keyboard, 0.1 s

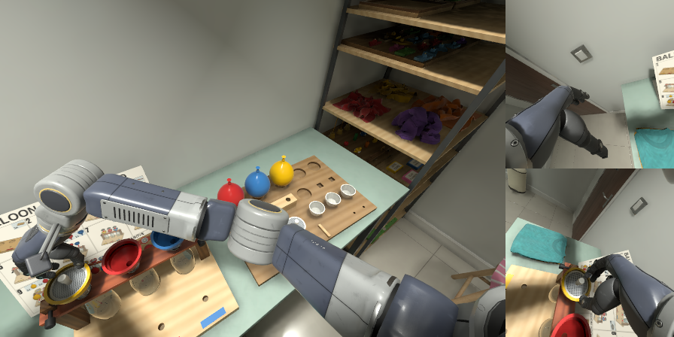R -387 467 184, -1 100 -1, -98 -1 -21, 34, tips 14 22 124, 24 72 126, 6 71 125, -10 40 66, -21 39 60. L -690 302 -44, 1 100 0, 87 -1 -49, 96, tips 15 12 123, 21 -106 124, 4 -106 125, -13 -107 122, -28 -104 102. Base. Camera 1547, 0 70 71, 100 0 0

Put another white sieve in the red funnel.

R> d19 r6 w9 x1
